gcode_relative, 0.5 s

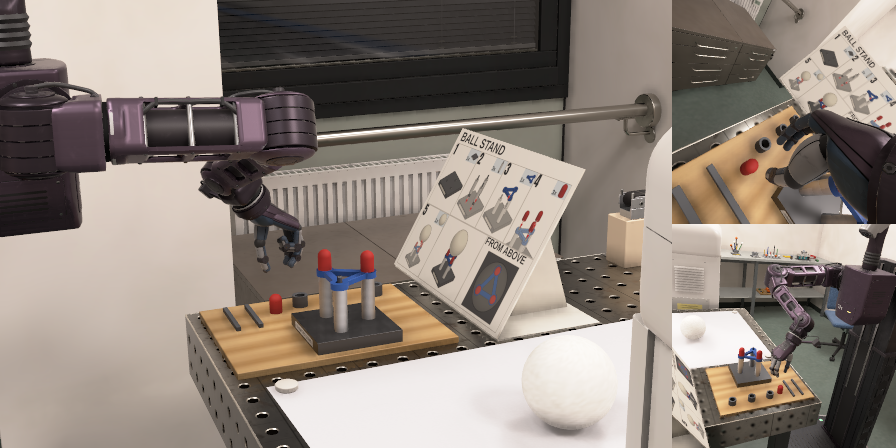R 443 111 102, 0 0 -100, 95 32 0, 32, tips 13 17 105, 20 61 105, 6 62 105, -9 34 55, -18 33 50. Base. Camera 38 -1380 596, 31 91 -27, 94 -33 -3

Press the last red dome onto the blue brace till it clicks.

G91 G1 X-2.6 Y4.5 Z-27.5 A-0.2 B0.0 C1.1 S32.3
